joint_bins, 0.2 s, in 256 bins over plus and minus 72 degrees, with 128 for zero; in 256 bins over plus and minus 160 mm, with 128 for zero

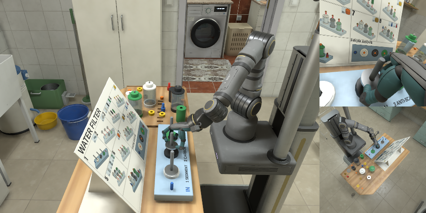R joints -37 -5 13 131 -57 47 138, 382 214 76, 30 30 -91, 75 -66 2, 25, tips 13 14 91, 14 65 92, 5 38 53. Torso joints 458. Base. Camera 408 883 684, 2 -84 -55, -100 -2 0

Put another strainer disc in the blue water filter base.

128 131 129 129 124 126 133 31 128 128 128 128 128 128 128 128 128 128 128 128 128
